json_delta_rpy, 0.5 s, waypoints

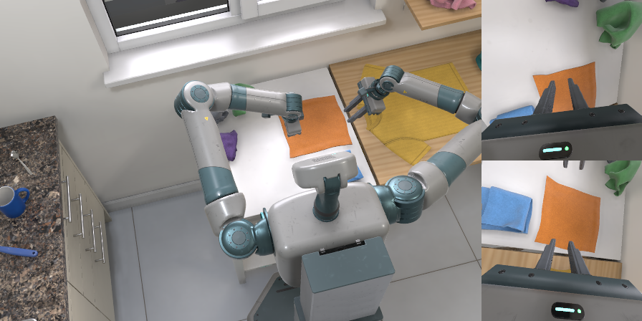R 574 -279 885, 20 41 -89, 97 1 22, 33. L 575 -45 885, 30 -5 -95, 95 -1 31, 33. Base. Camera -530 254 2536, 52 -5 -85, -22 -97 -8

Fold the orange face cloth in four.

{"right": {"position": {"x": 161.0, "y": 12.3, "z": -31.4}, "rotation": {"roll": -25.4, "pitch": 17.8, "yaw": -6.1}}, "left": {"position": {"x": 160.4, "y": -4.7, "z": -30.5}, "rotation": {"roll": 3.5, "pitch": 23.7, "yaw": 1.6}}, "base": {"forward": -0.1, "left": 0.0, "turn_left": 0.0}}
